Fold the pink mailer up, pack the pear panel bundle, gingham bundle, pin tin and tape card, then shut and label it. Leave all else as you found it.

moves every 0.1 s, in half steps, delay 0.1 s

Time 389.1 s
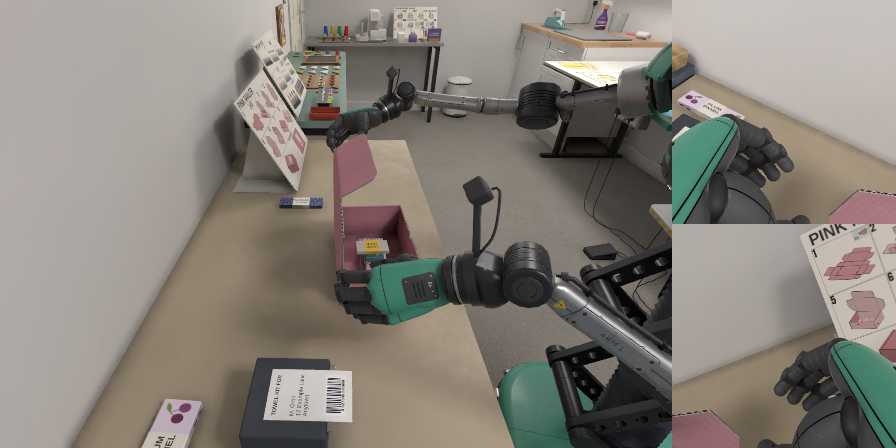C533 R505588486465550421409500540040t515519625i521574625m504575625r488575622l472577609e626568494 L509588362459550576588500547040t515481624i521426626m504426625r487425622l472423609e623599305

R477498441 L473500558
R478500430e485500489 L471500566
R483500437 L478500560
R492498443 L487498556
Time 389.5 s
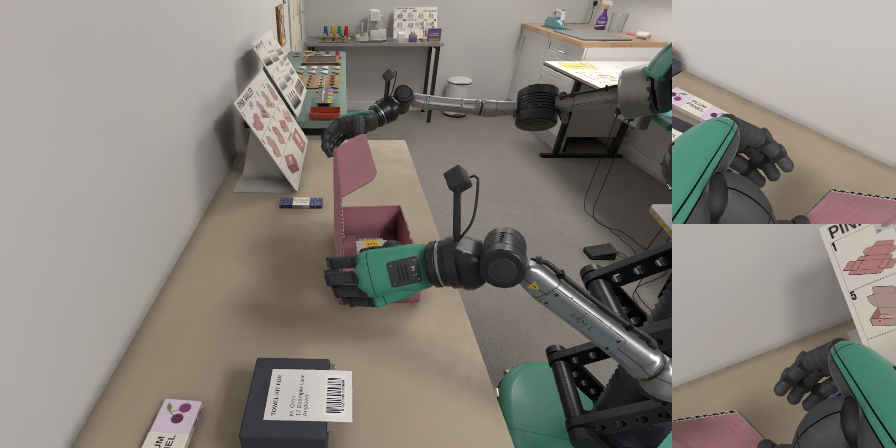C533 R501588476465550421408500540040t515519625i521574625m504575625r488575622l472577609e624568492 L505589371459550576588500547040t515481624i521426626m504426625r487425622l472423609e617600312

R495496449500498500500 L492496549
R499500469 L497500530
hold
L500500500
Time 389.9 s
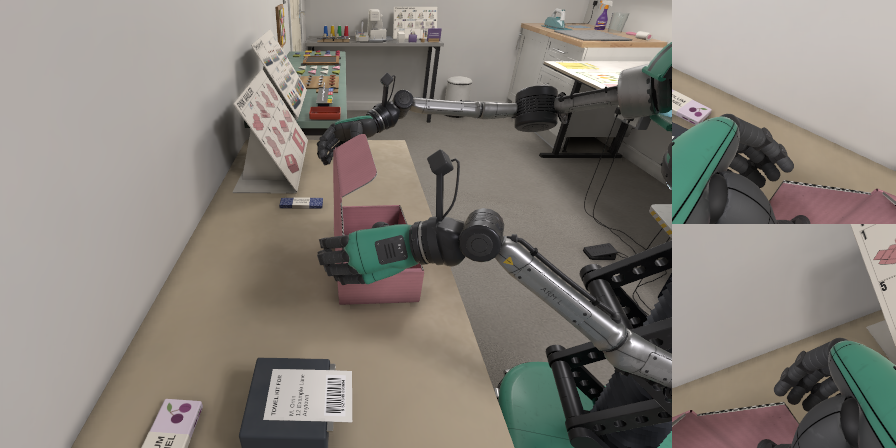C533 R499587466466550421408500540040t515519625i521574625m504575625r488575622l472577609e623568490 L503588381459550576588500547040t515481624i521426626m504426625r487425622l472423609e614600320

hold
hold
hold
L501500498
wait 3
Rt500506500i500495500m500495500r500495500l500495500 Lt500494500i500506500m500504500r500506500l500504500
hold
